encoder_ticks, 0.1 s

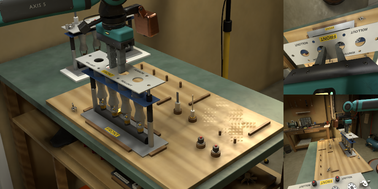R joints 4 -2 90 0 92 -18, 637 -44 1072, 0 0 -100, -24 97 0, 30. Camera 218 -1101 1608, 37 79 -48, 89 -44 -5
2097,2030,3069,2047,3092,1843,30

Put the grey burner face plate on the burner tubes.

2095,2030,3070,2047,3092,1845,0
